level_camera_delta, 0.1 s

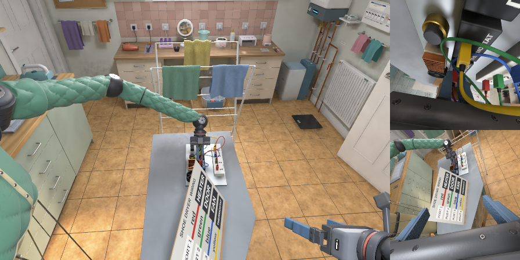R 262 478 260, -32 64 70, 94 31 14, 110. L 34 921 885, 0 72 -70, 100 1 1, 12. Base. Camera 1837, 0 63 78, 100 -1 0

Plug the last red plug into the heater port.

R500500500 L500508500501499499488 B500500500
